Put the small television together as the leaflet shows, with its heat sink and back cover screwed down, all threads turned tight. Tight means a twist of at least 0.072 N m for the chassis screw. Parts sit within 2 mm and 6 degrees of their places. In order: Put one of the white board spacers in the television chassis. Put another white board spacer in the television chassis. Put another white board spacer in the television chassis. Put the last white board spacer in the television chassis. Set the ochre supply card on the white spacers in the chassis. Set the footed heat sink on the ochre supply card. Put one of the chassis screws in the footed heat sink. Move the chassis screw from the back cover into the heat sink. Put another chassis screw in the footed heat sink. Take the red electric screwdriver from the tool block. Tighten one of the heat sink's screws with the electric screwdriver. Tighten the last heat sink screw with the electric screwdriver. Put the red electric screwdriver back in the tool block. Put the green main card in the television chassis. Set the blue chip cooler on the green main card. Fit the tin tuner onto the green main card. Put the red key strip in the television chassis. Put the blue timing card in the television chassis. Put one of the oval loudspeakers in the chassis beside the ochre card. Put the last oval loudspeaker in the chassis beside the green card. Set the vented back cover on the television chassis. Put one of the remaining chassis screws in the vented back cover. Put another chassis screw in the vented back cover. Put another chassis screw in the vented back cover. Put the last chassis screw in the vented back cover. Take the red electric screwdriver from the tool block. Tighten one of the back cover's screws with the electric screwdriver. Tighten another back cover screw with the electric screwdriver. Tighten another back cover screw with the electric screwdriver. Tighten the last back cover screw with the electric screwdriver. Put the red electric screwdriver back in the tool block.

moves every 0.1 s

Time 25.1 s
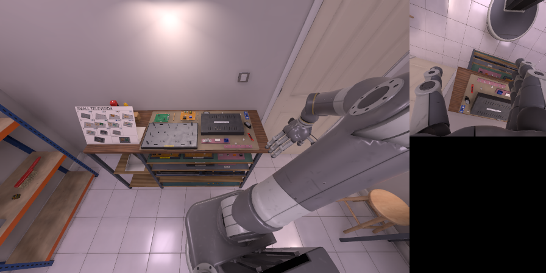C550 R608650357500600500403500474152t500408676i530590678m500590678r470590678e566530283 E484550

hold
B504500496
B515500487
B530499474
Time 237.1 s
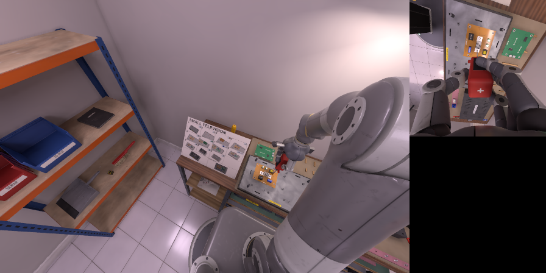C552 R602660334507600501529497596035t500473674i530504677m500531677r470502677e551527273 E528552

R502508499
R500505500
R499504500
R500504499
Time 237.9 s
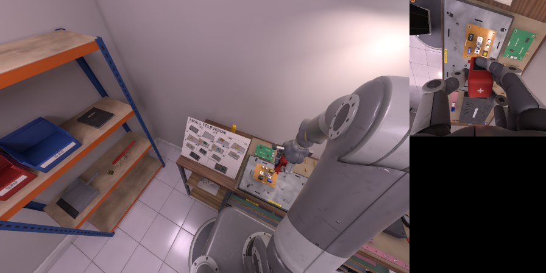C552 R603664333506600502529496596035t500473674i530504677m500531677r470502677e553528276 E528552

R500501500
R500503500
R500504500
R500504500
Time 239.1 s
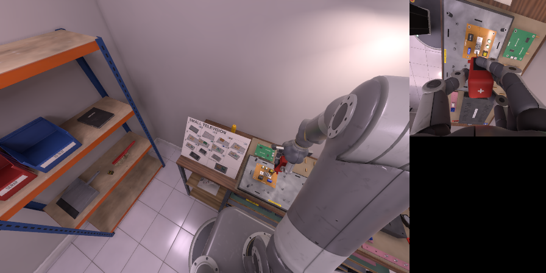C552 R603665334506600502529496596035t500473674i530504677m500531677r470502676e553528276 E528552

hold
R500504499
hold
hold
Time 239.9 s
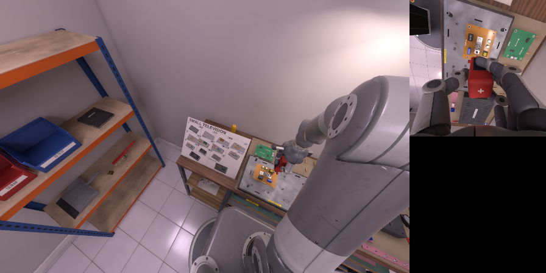C552 R603665334506600502529496596035t500473674i530504677m500531677r470502676e553528276 E528552

R500504500
hold
hold
hold
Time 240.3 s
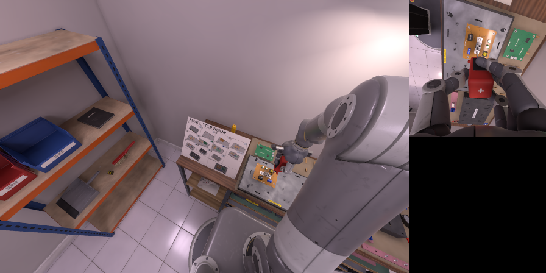C552 R603665334506600502529496596035t500473674i530504677m500531677r470502676e553528277 E528552

hold
hold
hold
R500504499
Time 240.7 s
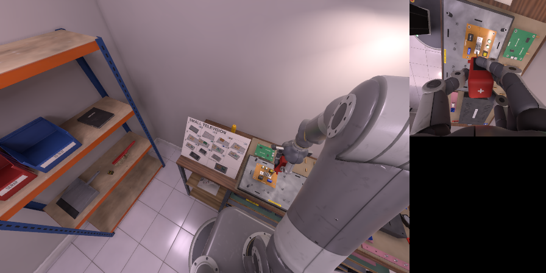C552 R603665334506600502529496596035t500473674i530504677m500531677r470502676e553528277 E528552

Rr500497499
hold
hold
hold
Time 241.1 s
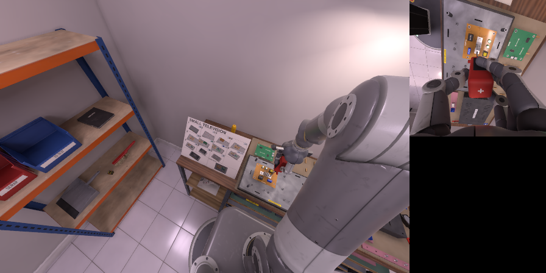C552 R603665334506600502529496596035t500473674i530504677m500531677r470502677e553528277 E528552

R500504500
hold
hold
hold
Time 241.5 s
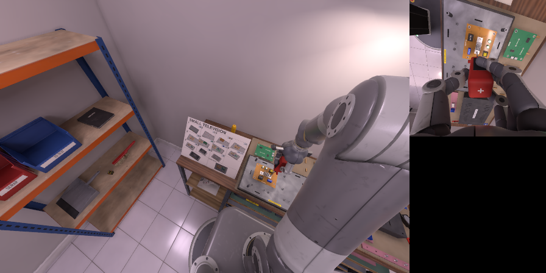C552 R603665334506600502529496596035t500473674i530504677m500531677r470502677e553529277 E528552

hold
R500504499
hold
hold
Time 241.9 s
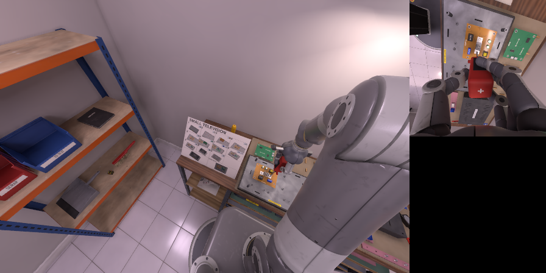C552 R603665334506600502529496596035t500473674i530504677m500531677r470502677e553529277 E528552

hold
hold
hold
hold
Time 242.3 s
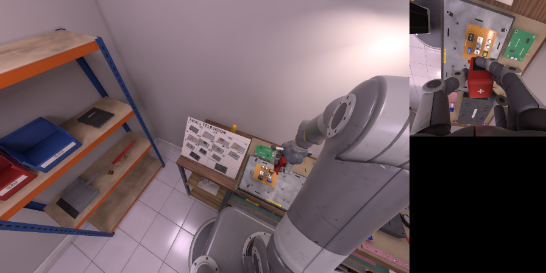C552 R603665334506600502528496596035t500473674i530504677m500531677r470503677e553529277 E528552

hold
hold
hold
R500502500500498500500
R500500500500495500500
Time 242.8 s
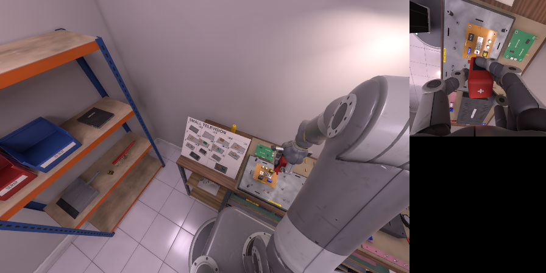C552 R603665333506600502525496597035t500473674i530504677m500531677r470503677e553528277 E528552

R499492501500497500500
R498483503
R492473509
R485468516500501500500
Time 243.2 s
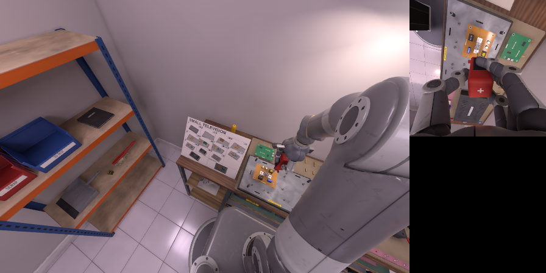C552 R601659335506600503523496597035t500473674i530505677m500531677r470502677e552527272 E528552

R479464525500501500500
R474462531500501500500
R472466538500502500500
R472473545
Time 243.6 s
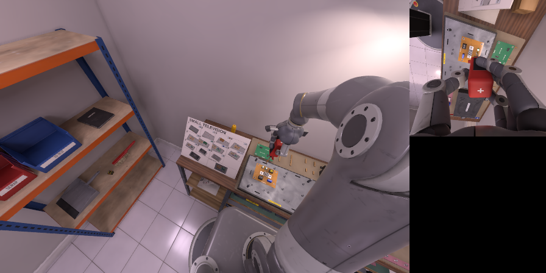C552 R591643349506600503525496597035t500473674i530505677m500531677r470502677e548526270 E528552

R473482550499502500500
R473489553500502500500
R473495553501502500500
R472498553501502500500
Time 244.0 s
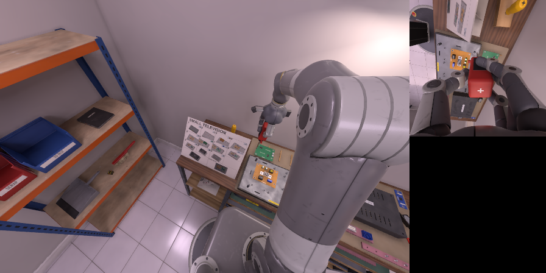C552 R579638372506600502528497596035t500473674i530505677m500531677r470502677e544532284 E528552

R469499551500502500500e486523538
R464500547e484523534
R456500539501502500500e483519525
R451500531e482516519
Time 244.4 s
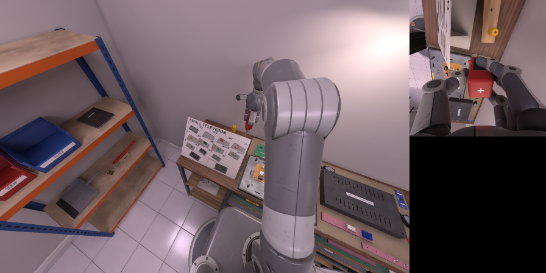C552 R563638392507600500531498595035t500473674i530505677m500531677r470502677e538542299 E528552

R449506527501502500500e481517517
R452514526e481521519
R459520527501501500500
R467522526501501501500
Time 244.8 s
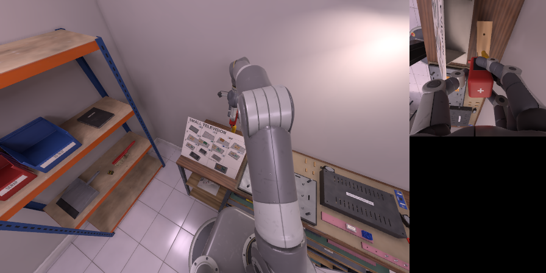C552 R544642403507600501533497594035t500473674i530505677m500531677r470502677e529552308 E528552

R476520523501501501500
R482518520
R486515516501501500500i500497499r500497499
R490511512
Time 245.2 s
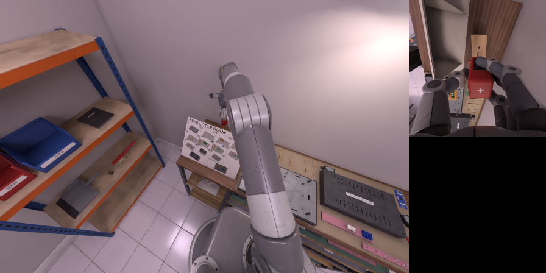C552 R532653414507600501534497594035t500473674i530505677m500531677r470502677e526563317 E528552

R496505507
hold
hold
hold
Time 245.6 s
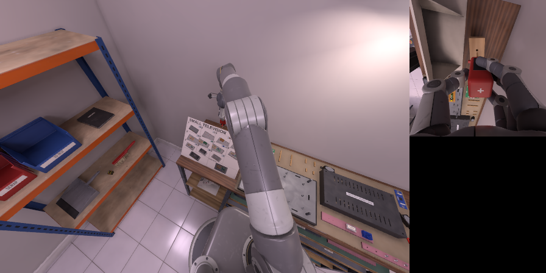C552 R531654416507600501535497594035t500473674i530505677m500531677r470502677e526565318 E528552

hold
R500499500
hold
hold
R499504499
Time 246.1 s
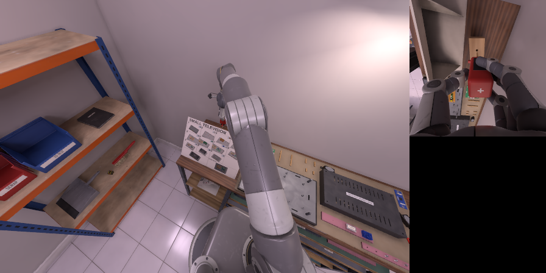C552 R531654416507600501535496594035t500473674i530505677m500531677r470502677e526565318 E528552

R499509500
R499512500
R500514500
R500516499
